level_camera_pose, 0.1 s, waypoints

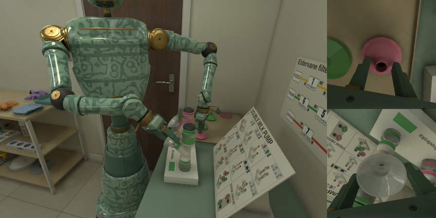R 31 389 569, 72 69 -4, -45 51 74, 79. L 227 517 863, 0 100 0, -48 0 -88, 38. Base. Camera 1366, 0 40 91, 100 0 0
R508597392572569496455551574079 L557629466500600500452500412038 B500500500

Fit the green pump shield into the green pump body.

R508597392571570495455550574096 L557629466499600501452501412013 B500500499
